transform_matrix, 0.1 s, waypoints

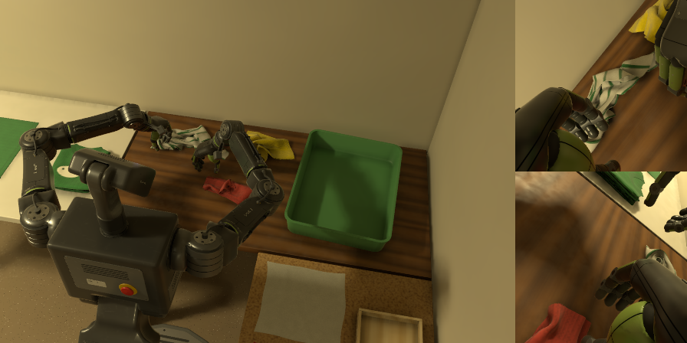R 571 -77 847, 1 -7 -100, 9 99 -7, 45, tips 15 17 124, 21 77 125, 4 77 125, -13 78 121, -27 79 110. L 592 94 920, 0 0 -100, -94 34 0, 36, tips 15 -22 124, 21 -72 125, 4 -72 125, -12 -73 121, -27 -74 109. Base. Camera -714 -482 2248, 68 12 -72, 19 -98 2
right matrix: -0.996 0.089 0.005 0.571 0.089 0.994 -0.069 -0.077 -0.011 -0.069 -0.998 0.847; gripper: 0.045; thumb: 0.015 0.017 0.124; index: 0.021 0.077 0.125; middle: 0.004 0.077 0.125; ring: -0.013 0.078 0.121; little: -0.027 0.079 0.110
left matrix: -0.336 -0.942 0.001 0.592 -0.942 0.336 0.002 0.094 -0.002 0.000 -1.000 0.920; gripper: 0.036; thumb: 0.015 -0.022 0.124; index: 0.021 -0.072 0.125; middle: 0.004 -0.072 0.125; ring: -0.012 -0.073 0.121; little: -0.027 -0.074 0.109
base: 0.000 0.000 0.000

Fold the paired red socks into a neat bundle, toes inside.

right matrix: -0.996 0.090 0.004 0.571 0.089 0.994 -0.070 -0.076 -0.011 -0.070 -0.998 0.823; thumb: 0.015 0.018 0.124; little: -0.027 0.078 0.109
left matrix: -0.336 -0.942 0.001 0.593 -0.942 0.336 0.003 0.094 -0.003 0.001 -1.000 0.920; gripper: 0.035; index: 0.021 -0.073 0.125; little: -0.027 -0.075 0.109
base: 0.000 -0.001 0.000
